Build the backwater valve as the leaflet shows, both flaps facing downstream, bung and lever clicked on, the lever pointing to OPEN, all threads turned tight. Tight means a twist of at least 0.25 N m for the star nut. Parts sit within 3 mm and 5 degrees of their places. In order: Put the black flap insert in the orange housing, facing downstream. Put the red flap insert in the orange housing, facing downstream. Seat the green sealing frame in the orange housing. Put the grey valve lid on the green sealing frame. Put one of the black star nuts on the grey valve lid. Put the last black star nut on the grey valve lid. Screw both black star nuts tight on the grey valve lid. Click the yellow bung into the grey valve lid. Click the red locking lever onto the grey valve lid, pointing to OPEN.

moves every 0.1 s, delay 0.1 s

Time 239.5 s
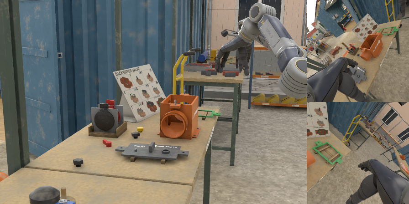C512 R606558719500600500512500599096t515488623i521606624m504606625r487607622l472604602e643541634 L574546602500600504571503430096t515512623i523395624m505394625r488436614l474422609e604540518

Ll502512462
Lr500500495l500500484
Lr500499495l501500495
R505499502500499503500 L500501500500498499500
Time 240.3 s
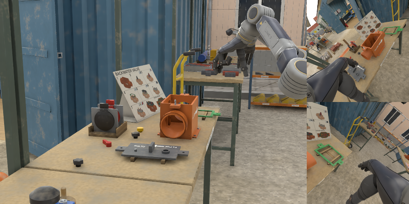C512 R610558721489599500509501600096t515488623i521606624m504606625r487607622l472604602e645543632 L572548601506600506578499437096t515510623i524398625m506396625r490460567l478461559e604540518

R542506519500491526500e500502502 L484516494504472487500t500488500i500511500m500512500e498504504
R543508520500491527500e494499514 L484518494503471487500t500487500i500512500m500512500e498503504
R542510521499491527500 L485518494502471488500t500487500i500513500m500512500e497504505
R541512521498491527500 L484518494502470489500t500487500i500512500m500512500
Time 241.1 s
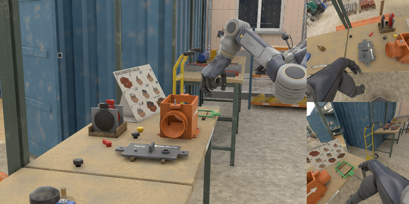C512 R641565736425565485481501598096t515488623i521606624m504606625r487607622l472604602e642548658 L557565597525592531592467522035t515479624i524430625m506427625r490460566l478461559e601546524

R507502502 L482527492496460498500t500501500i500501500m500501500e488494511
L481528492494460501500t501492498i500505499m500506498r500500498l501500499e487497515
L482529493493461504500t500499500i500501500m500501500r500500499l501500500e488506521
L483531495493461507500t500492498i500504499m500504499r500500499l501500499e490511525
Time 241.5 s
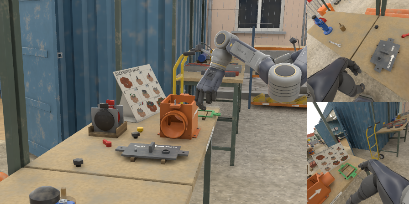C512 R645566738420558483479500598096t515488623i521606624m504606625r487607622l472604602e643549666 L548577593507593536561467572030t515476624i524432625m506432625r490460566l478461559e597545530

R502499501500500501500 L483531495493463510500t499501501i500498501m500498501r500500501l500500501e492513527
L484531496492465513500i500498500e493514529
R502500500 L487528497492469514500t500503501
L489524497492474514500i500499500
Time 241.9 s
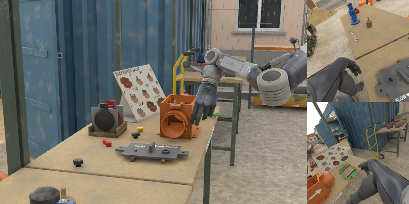C512 R645566738420557483479500598096t515488623i521606624m504606625r487607622l472604602e643549666 L538592591476595521515482597026t515473624i524433625m506433625r490460566l479461559e594551541

L492518497494482511500
L495511499497490507500
L498505499499495504500
hold
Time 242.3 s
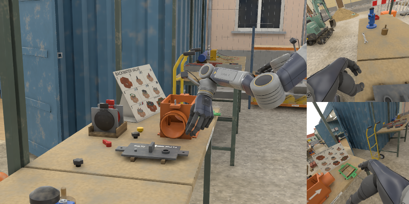C512 R645566738420557483479500598096t515488623i521606624m504606625r487607622l472604602e643549666 L533600589458591503488491599028t515474624i524432625m506432625r490460566l479461560e593555550

hold
hold
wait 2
L502498501
R502499500
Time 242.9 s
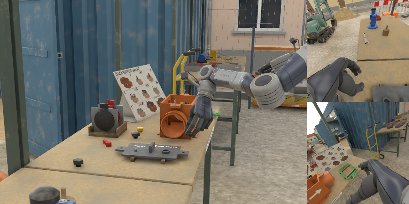C512 R645566738420557483479500598096t515488623i521606624m504606625r487607622l472604602e643549666 L533601589457590502487491599028t515474624i524432625m506432625r490460566l479461560e593556550

hold
hold
hold
R501497500e500496500 L501496499e500498503
R501489500e500488500 L501489499e500491503
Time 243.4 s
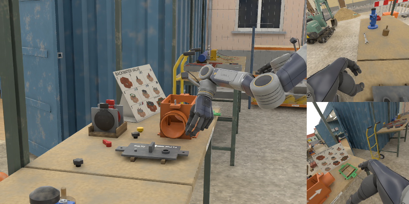C512 R645566738420557483479500598096t515488623i521606624m504606625r487607622l472604602e643549666 L533600589457590503487491599028t515474624i524432625m506432625r490460566l479461560e593556551

R502481499e500481500 L501481500e499482503
R502477499e500478501 L502476500e499478502
R502476500e500479501 L502475500e499478502
R501479500e500480500 L501478500e499479502
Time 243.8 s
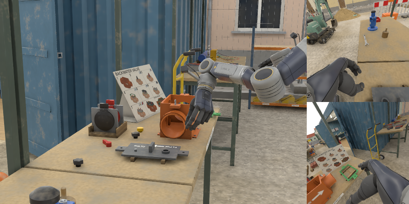C512 R645559738420557483478500598096t515488623i521606624m504606625r487607622l472604602e643542666 L533593589457590502487491599028t515474624i524432625m506432625r490460566l479461560e593549551

R501486500e500482499 L501485500e500482503
R501494500
hold
hold
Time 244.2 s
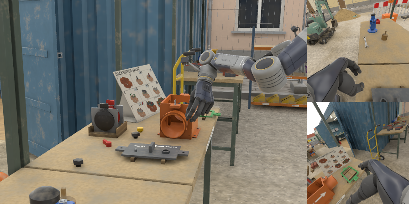C512 R645552738420557483479500598096t515488623i521606624m504606625r487607622l472604602e643535666 L533587589457590503487491599028t515474624i524432625m506432625r490460566l479461560e593542551

hold
hold
hold
B504502497
B512505493
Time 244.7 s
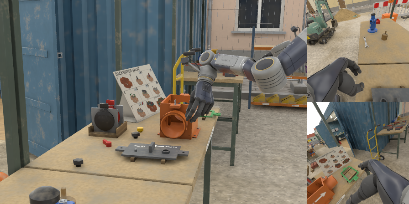C512 R645552738420557483479500598096t515488623i521606624m504606625r487607622l472604602e643535666 L533587589457590503487491599028t515474624i524432625m506432625r490460566l479461560e593542551

B520509488
B526512484
B533515480
B539517476
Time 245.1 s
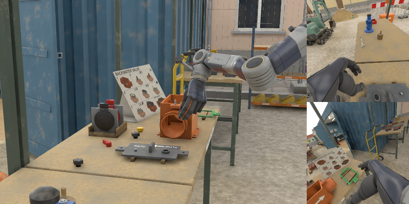C512 R642552741419557485482500598096t515488623i521606624m504606625r487607622l472604602e637535669 L525586596456590504490491599028t515474624i524432625m506432625r490460566l479461560e583542556

B543519473
B547520471
B551521469
B553522467
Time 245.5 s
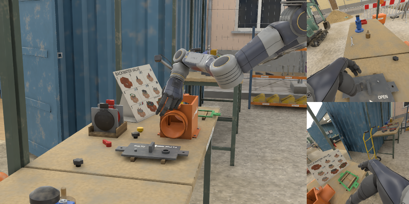C512 R632552749418557492490500600096t515488623i521606624m504606625r487607622l472604602e622535677 L504587614457590508498491600028t515474624i524432625m506432625r490460566l479461560e559542569

B554523466
B554523467
B553523468
B551522469
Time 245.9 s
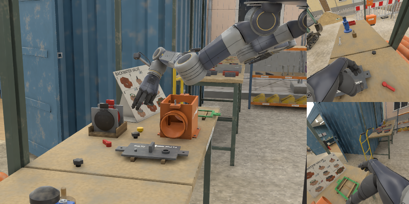C512 R622552760418557501500500600096t515488623i521606624m504606625r487607622l472604602e605535690 L480587639458590512509491599028t515474624i524432625m506432625r490460566l479461560e530542589

B548520470
B543518473
B538517476
B532515480
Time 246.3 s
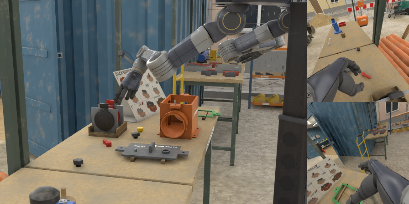C512 R613552771418557508510500600096t515488623i521606624m504606625r487607622l472604602e590535703 L461587663460590516518491598028t515474624i524432625m506432625r490460566l479461560e507542608

B526511484
B519508488
B513505492
hold
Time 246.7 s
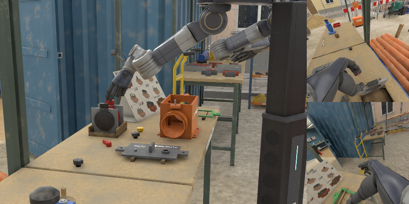C512 R610552776419557513515499599096t515488623i521606624m504606625r487607622l472604602e582535711 L452586677460590518523491597028t515474624i524432625m506432625r490460566l479461560e493542622

hold
hold
hold
hold
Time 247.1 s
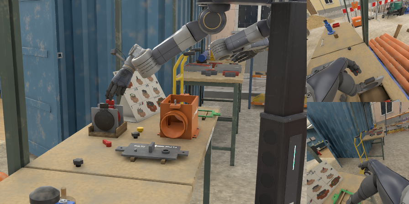C512 R610552777419557513515499599096t515488623i521606624m504606625r487607622l472604602e582535711 L451586679460590518523491597028t515474624i524432625m506432625r490460566l479461560e493542622

hold
hold
hold
hold
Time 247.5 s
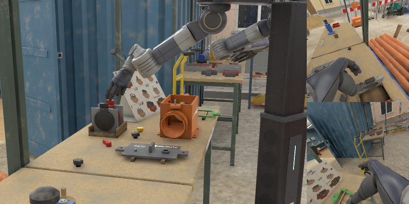C512 R610552777419557513515500599096t515488623i521606624m504606625r487607622l472604602e582535711 L451586679460590518524491597028t515474624i524432625m506432625r490460566l479461560e493542622

hold
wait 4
R499501501
L498502502
L496504503
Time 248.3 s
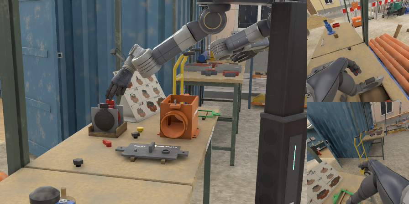C512 R610552777419557513515499599096t515488623i521606624m504606625r487607622l472604602e582535711 L451586679460590518524491597028t515474624i524432625m506432625r490460566l479461560e493542622

L493507504499500500500
L489512506498500500500
L487515508498501499500
L487516508
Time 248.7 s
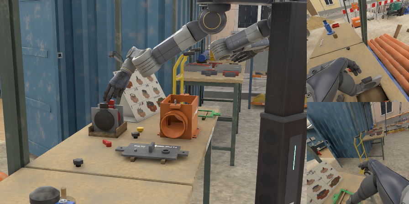C512 R610552777419557513515499599096t515488623i521606624m504606625r487607622l472604602e582535711 L448590681461590517524493597028t515474624i524432625m506432625r490460566l479461560e493542625

L489515507
L492514504
L495512503t500495500i500505500m500505500
L496508502
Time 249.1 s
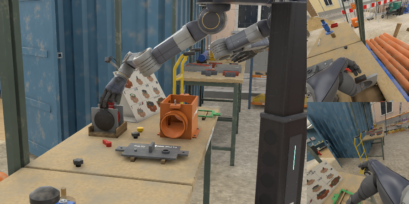C512 R610552777419557513515499599096t515488623i521606624m504606625r487607622l472604602e582535711 L444596683461591516524493597028t515474624i524432625m506432625r490460566l479461560e494542629

L497504501t500495500i500505500m500505500
Lt500496500i500505500m500505500
L499502501t500496500i500505500m500505500
Lt500496500i500505500m500505500
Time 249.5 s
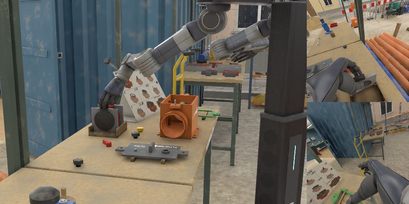C512 R610552777419557513515499599096t515488623i521606624m504606625r487607622l472604602e582535711 L443597683461591516524493597015t515468624i524438626m506439625r490460566l479461560e494542630

Lt500496500i500506500m500505500
Lt499500500i500506500m500506500
Lt500497499i500502499m500502499
Lt501489496i499503498m499503497r500500498l500500499
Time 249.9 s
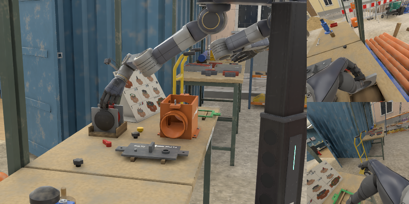C512 R610552777419557513515499599096t515488623i521606624m504606625r487607622l472604602e582535711 L443598683461591516524493597009t515468625i524444626m507444626r490460566l479461560e494542630

Lt502480493i498505497m499505496r500500497l501500497
Lt502480493i498508497m499508496
L500500501t502482494r500500497l501499497
L500498501r500500497l501500498
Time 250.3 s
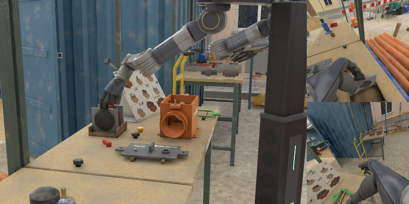C512 R610552777419557513515499599096t515488623i521606624m504606625r487607622l472604602e582535711 L443598683461591516524493597007t515465624i523443625m506442625r490460564l479461557e494542630

L499493501t502483494l500500498
L499487501r500500497l500500498
L500481501e494491497
L500476501r500499497l500499498e492489497
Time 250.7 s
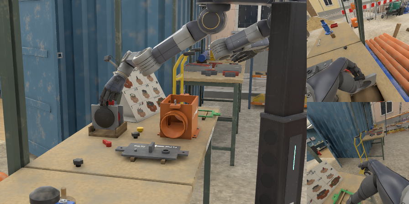C512 R610552777419557513515499599096t515488623i521606624m504606625r487607622l472604602e582535711 L443593683461591516524493597007t515465624i524443625m506442625r490460560l479460554e494542630

L499477501
L499484501
L499491501i498509496r500499498l500499498
hold
